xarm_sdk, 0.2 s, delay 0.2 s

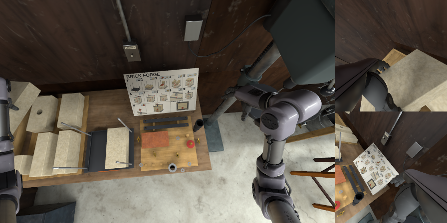R 451 -270 392, 0 0 -100, 87 50 0, 96, tips 15 -12 123, 26 105 124, 5 106 125, -16 106 122, -40 102 103. L 454 679 384, -6 -3 -100, -10 -99 3, 96, tips 15 10 123, 27 -114 120, 5 -114 120, -17 -113 118, -40 -103 102. Base. Head 0 68. Camera 216 0 934, 37 0 -93, 0 -100 0
right.set_servo_cartesian([450.6, -269.9, 392.1, 179.9, 0.0, 120.1])
right.set_gripper_position(850)
right.move_thumb(15.1, -12.1, 123.0)
right.move_index(25.9, 105.5, 124.4)
right.move_middle(5.0, 106.4, 125.3)
right.move_ring(-16.1, 106.3, 121.7)
right.move_little(-39.7, 102.1, 103.1)
left.set_servo_cartesian([454.1, 678.9, 383.8, 178.0, 3.3, -6.1])
left.set_gripper_position(850)
left.move_thumb(14.6, 10.3, 122.5)
left.move_index(26.9, -114.3, 119.6)
left.move_middle(5.0, -113.7, 120.1)
left.move_ring(-16.8, -113.4, 117.7)
left.move_little(-40.0, -103.2, 102.4)
base.move(0.0, 0.0, 0.0)
head.move(-0.1, 68.5)

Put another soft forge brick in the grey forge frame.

right.set_servo_cartesian([450.5, -269.8, 391.9, 180.0, 0.0, 120.1])
right.move_thumb(15.0, -12.0, 123.1)
right.move_index(25.9, 105.4, 124.4)
right.move_middle(5.0, 106.3, 125.3)
right.move_ring(-16.1, 106.2, 121.8)
right.move_little(-39.7, 102.0, 103.2)
left.set_servo_cartesian([454.2, 679.2, 386.5, 178.1, 2.9, -6.1])
left.set_gripper_position(835)
left.move_thumb(15.9, -23.0, 124.5)
left.move_index(26.9, -93.1, 125.7)
left.move_middle(5.0, -107.5, 120.9)
left.move_ring(-17.9, -105.1, 120.4)
left.move_little(-39.5, -103.1, 102.5)
base.move(-101.9, -53.6, -12.1)
